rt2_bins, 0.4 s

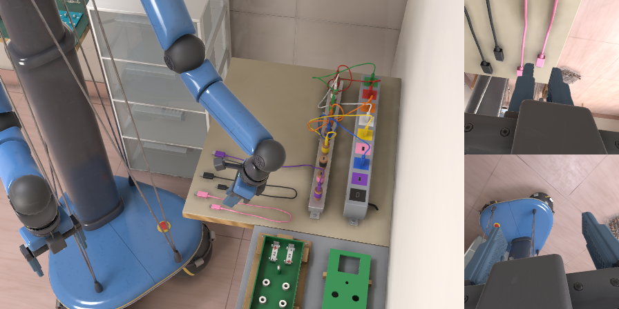R 441 -261 221, 0 0 -100, 0 -100 0, 94. L 463 177 63, -35 -27 -90, 61 -80 0, 20. Base. Camera 1222 -356 1387, -51 37 -78, 62 79 -3

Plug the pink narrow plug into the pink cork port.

0 128 128 128 128 128 128 0 108 114 103 111 150 129 200 128 128 128
